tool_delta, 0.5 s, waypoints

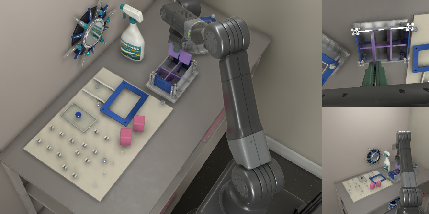R 162 1270 1121, -7 100 4, -54 0 -84, 3. Base. Camera 1445, 6 83 55, 100 -8 0

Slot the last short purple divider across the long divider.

R501499513500499500497
